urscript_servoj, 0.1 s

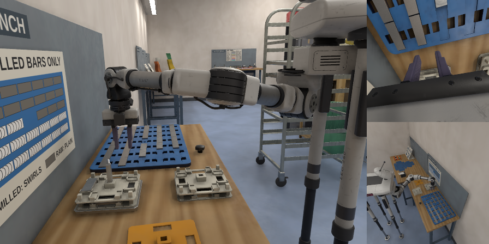R joints -54 103 91 81 77 92 48, 809 133 95, 0 0 -100, -97 -26 0, 32. Torso joints 578. Base. Camera 462 926 377, 17 -95 -24, -99 -17 -3
servoj([-0.9466, 1.8037, 1.5822, 1.4107, 1.3396, 1.6020, 0.8458])
rq_move(180)
set_torso([0.578])
set_base([0.000, 0.000, 0.0000])

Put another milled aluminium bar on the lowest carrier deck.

servoj([-0.9004, 1.7942, 1.5919, 1.5012, 1.3410, 1.5700, 0.7147])
set_base([0.000, 0.000, -0.0001])
